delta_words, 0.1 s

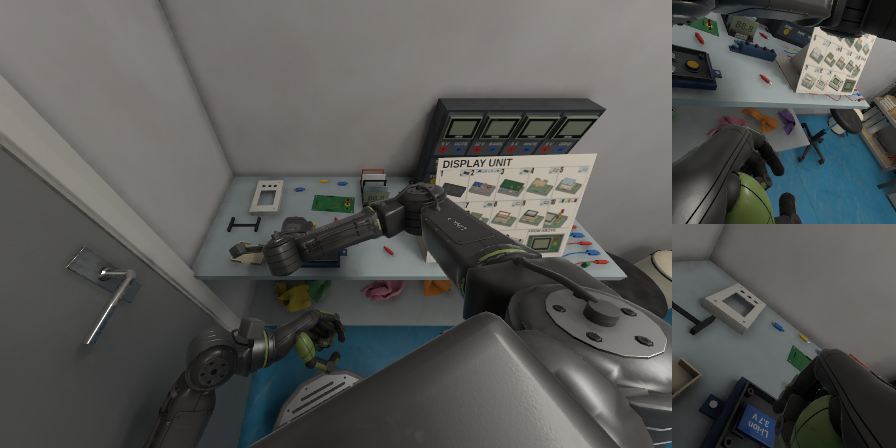R -117 534 389, 0 97 26, 0 -26 97, 0, tips 21 44 85, 17 52 126, 6 43 77, -10 40 66, -22 39 60. L 14 480 97, 84 40 -36, -27 -27 -92, 10, tips 17 -29 106, 18 -65 108, 6 -43 74, -10 -40 66, -21 -39 60. Base. Head -25 49. Camera 596, 0 76 65, 100 0 0

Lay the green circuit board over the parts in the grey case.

R right 0 tipaway 0 open 52t496458541i504546501m499541547r500500500l499500501 L right 0 tipaway 0 open 1t500500500i500500500m500500500r500500500l500500500 B500500500 E501500
